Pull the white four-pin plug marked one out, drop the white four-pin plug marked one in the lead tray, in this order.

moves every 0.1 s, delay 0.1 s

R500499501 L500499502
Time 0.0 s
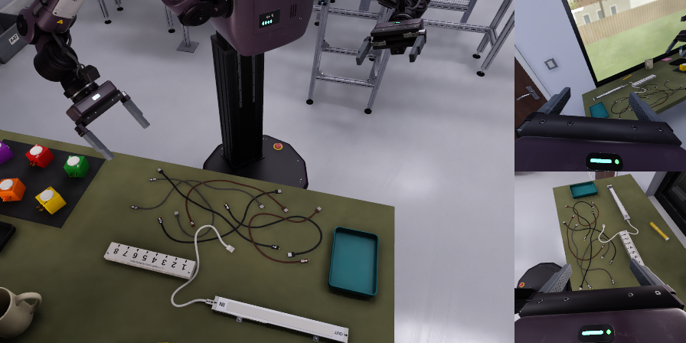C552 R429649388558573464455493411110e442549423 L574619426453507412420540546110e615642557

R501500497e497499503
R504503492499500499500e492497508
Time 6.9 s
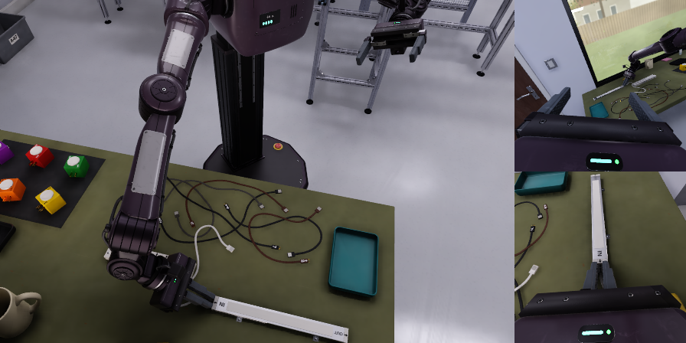C552 R476701315569571485478501402009e451625397 L574619425453507412420539546110e615642557

R487497505e501501500
R488494505e501500500
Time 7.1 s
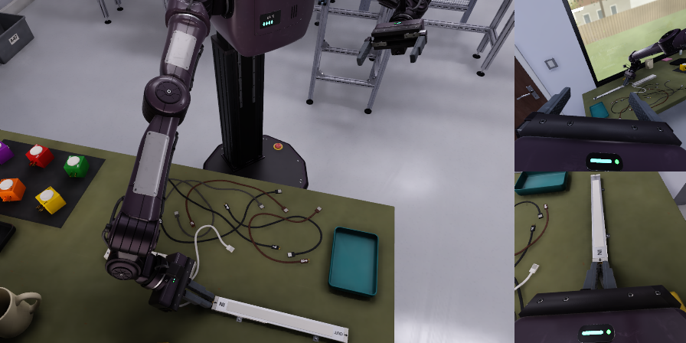C552 R475701315568571485478501402009e452626397 L574619425453507412420539546110e615642557

R492490505e506501500
R494487504e508500499
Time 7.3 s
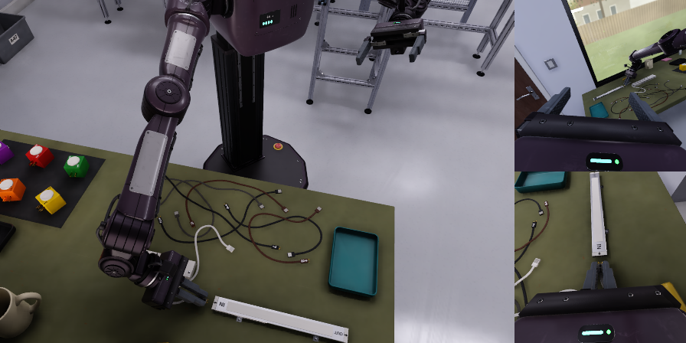C552 R472700316568572485478501403009e452626397 L573619425453507412420540546110e615642557

R497485503e508499498
R498484502
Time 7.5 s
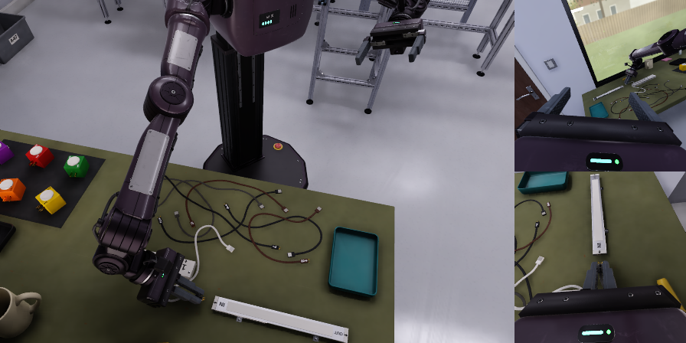C552 R470697316568572485478501402009e454626397 L573619425453507412420540546110e615642557

R499489502
L499499502
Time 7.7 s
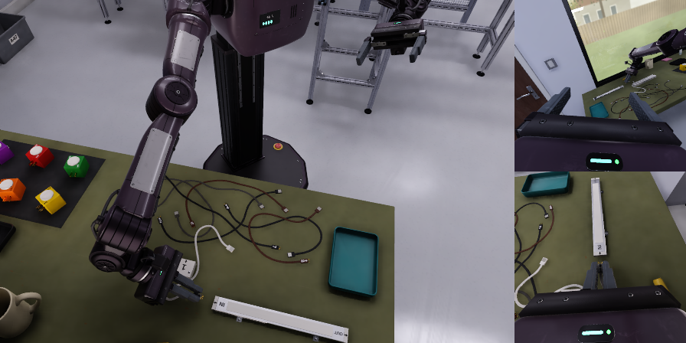C552 R470694316568572485478501402009e455625396 L574619425453507412420539546110e615642557

hold
hold
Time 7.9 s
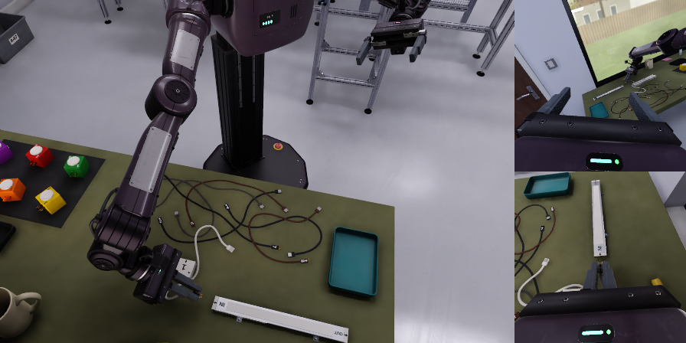C552 R470693316568572485478501402009e455625396 L574619426453507412420539546110e615642557

R504493503
R509487505
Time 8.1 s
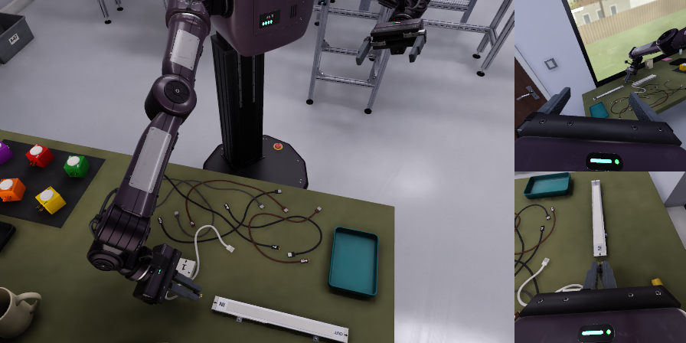C552 R470693316568572485478501402009e455625396 L573619425453507412420540546110e615642557

R519481507499499500500
R526480509500498500500
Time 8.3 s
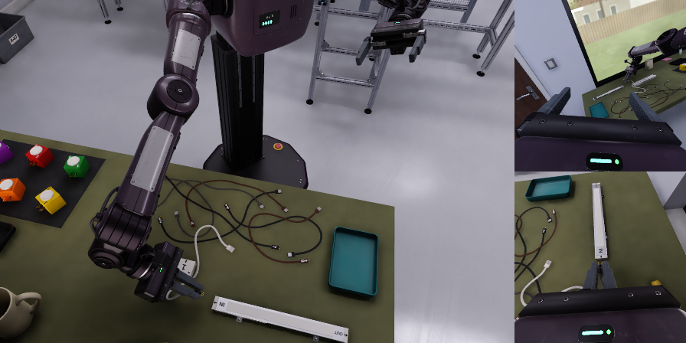C552 R471691317568572485478501403009e457624396 L573619425453507412420540546110e615642557

R528484510501498500500e528512504
R528487509500498500500e531528511
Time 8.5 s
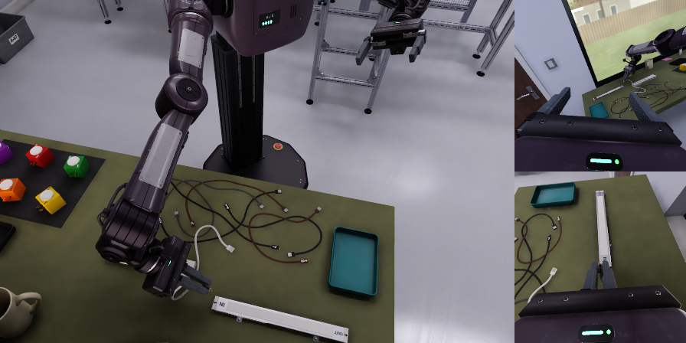C552 R477687318568572485479500402009e462623396 L573619425453507412420540546110e615642557

R530489509500497499500e526530513
R534489511500496499500e522526514
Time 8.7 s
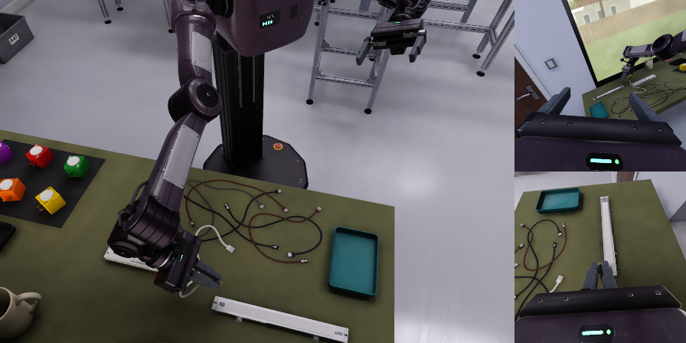C552 R483684320568572486480500402009e469629398 L574619425453507412420539546110e615642557

R543490514500495499500e524524515
R550491517500495499500e528521517
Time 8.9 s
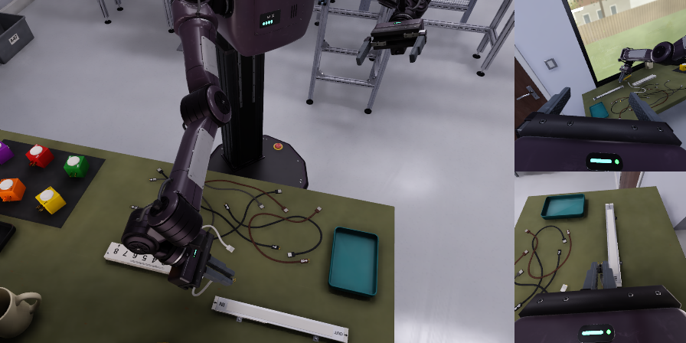C552 R490682321568572488483500401009e473635401 L574619425453507412420539546110e615642557

R552493517500494499500e531515517
R552495517500494499500e533509516
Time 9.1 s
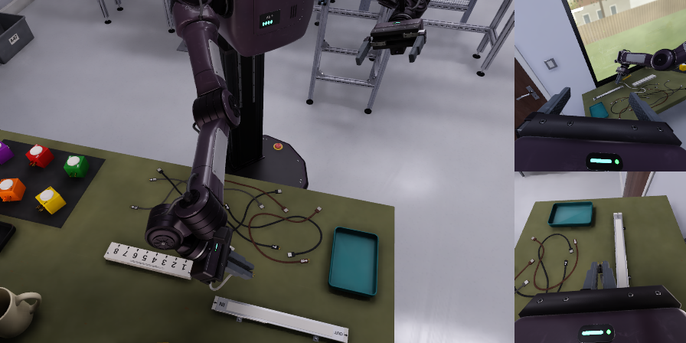C552 R501680325569572491487500401009e479640405 L573619425453507412420539546110e615642557

R552498516500494499500e533504516
R551500515500494499500e533498515
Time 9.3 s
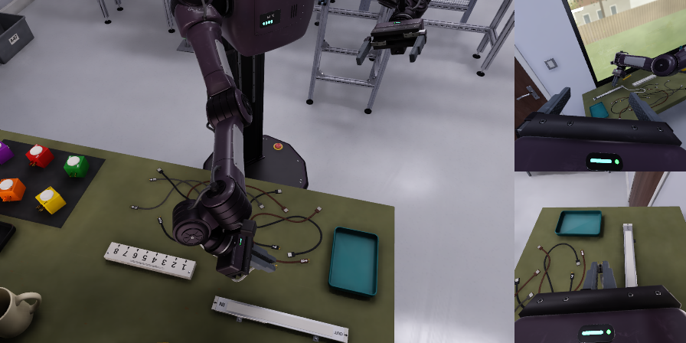C552 R513679328570571494492500400009e486643409 L574619426453507412420539546110e615642557

R551501515500495499500e531490512
R551504515500495500500e529485509
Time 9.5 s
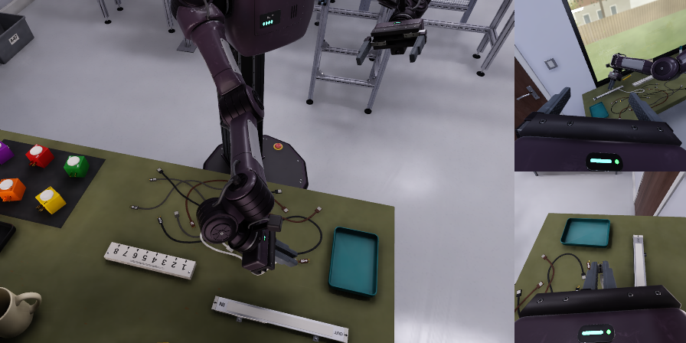C552 R525679331571571498496501400009e493643413 L574619426453507412420539546110e615642557

R551507515500495500500
R550510514499495500500
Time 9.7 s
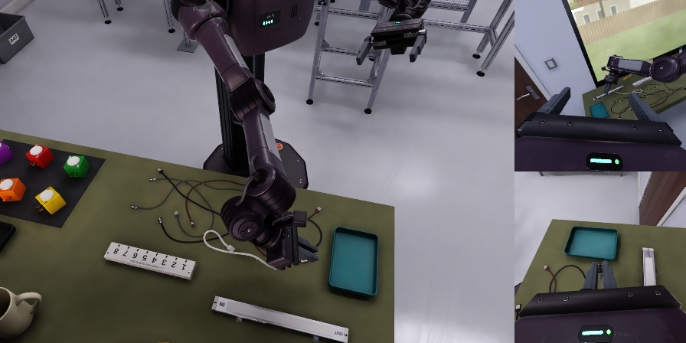C552 R537680334571571501500501400009e499640415 L574619426453507412420539546110e615642557

R548513514499496500500
R543516513500497500500
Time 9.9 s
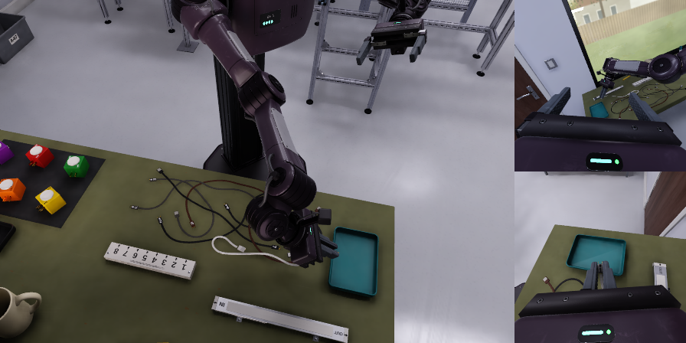C552 R548683337571571503504501400009e505637417 L574619426453507412420539546110e615642557

R535519511
R525519508
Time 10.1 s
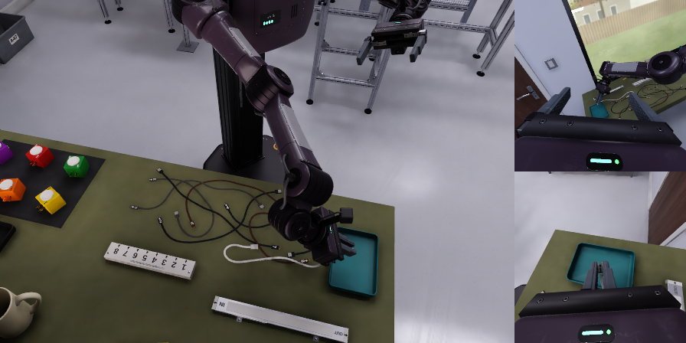C552 R556685340570571505506501400009e508634419 L574619426453507412420539546110e615642557

R514517504
R506511502
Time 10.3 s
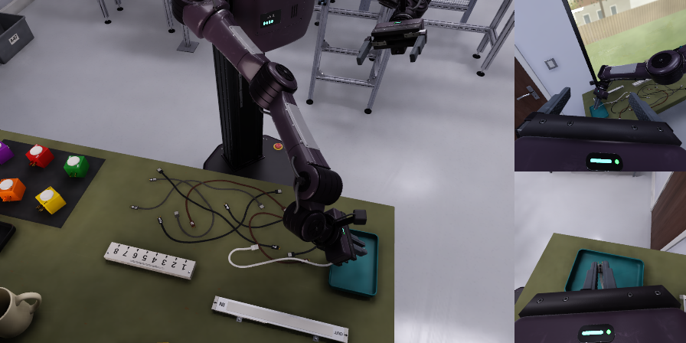C552 R565691342570571506507501400009e510633420 L574619426453507412420539546110e615642557

hold
hold
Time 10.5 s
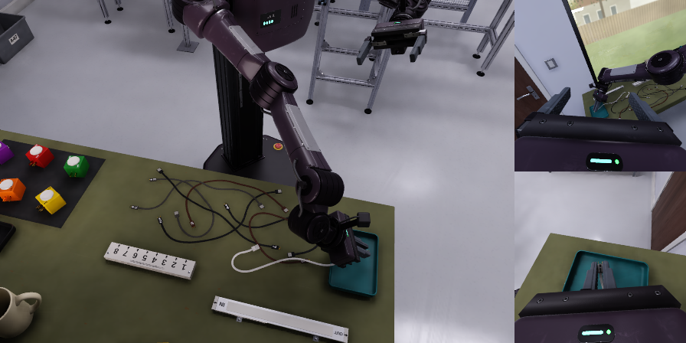C552 R567694342570571505507501400009e510633420 L574619426453507412420539546110e615642557

R498499502
hold
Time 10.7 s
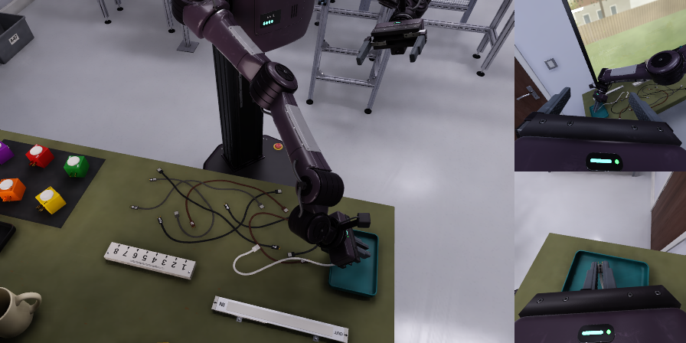C552 R567694342570571505507501400009e510633420 L574619426453507412420539546110e615642557

hold
hold
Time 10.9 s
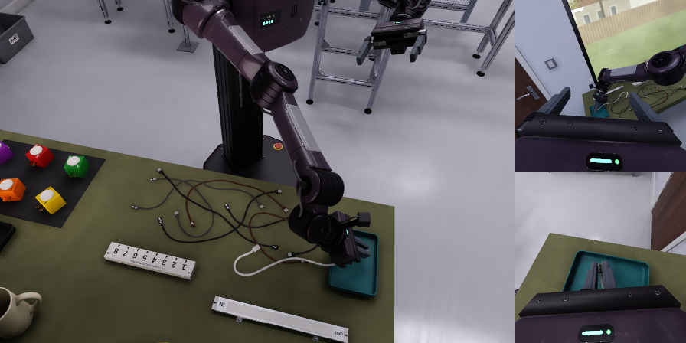C552 R567694343570571505507501400009e510633421 L574619426453507412420539546110e615642557

hold
R498504501
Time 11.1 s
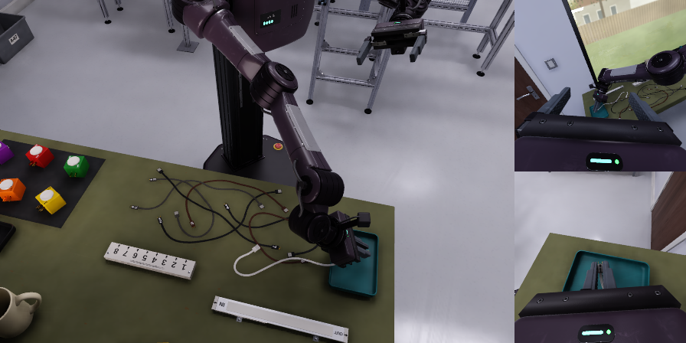C552 R567694343570571505507501400009e510633421 L574619426453507412420539546110e615642557

R498509501
R498511501
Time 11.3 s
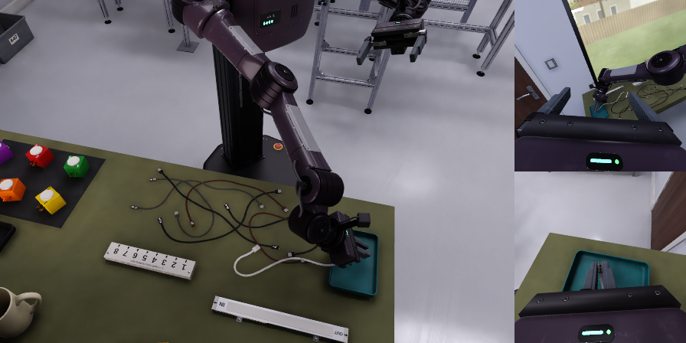C552 R567694343570571505507501400009e510633420 L574619426453507412420539546110e615642557

R498510500499500499523
R499506501
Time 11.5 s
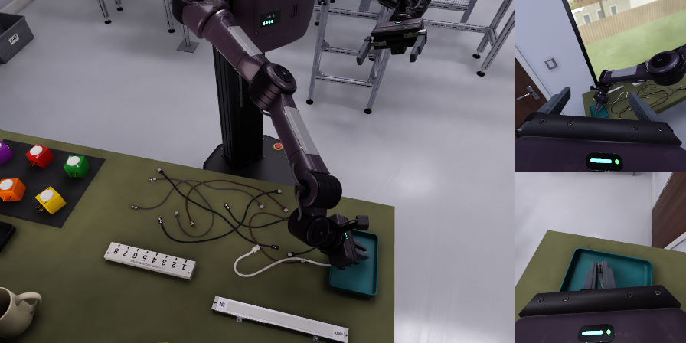C552 R567698343570571506507501400009e509634420 L574619426453507412420539546110e615642557

R499501501500500500500
R498499501
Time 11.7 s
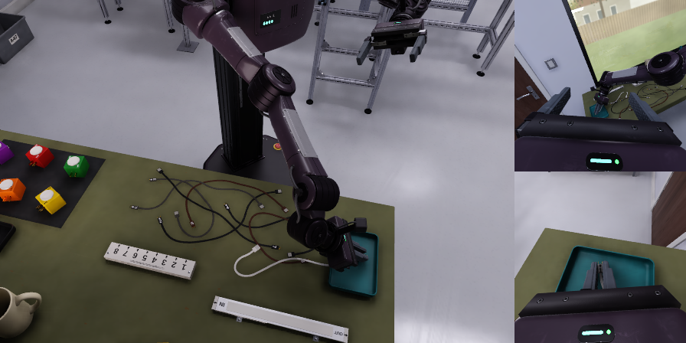C552 R567699343571570505507500400009e509635420 L574619426453507412420539546110e615642557

hold
hold
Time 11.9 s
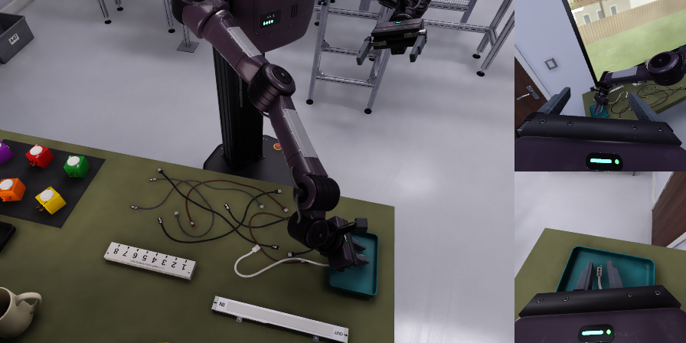C552 R567699343571570505507500400031e509634420 L574619426453507412420539546110e615642557

R498498501
R498493501
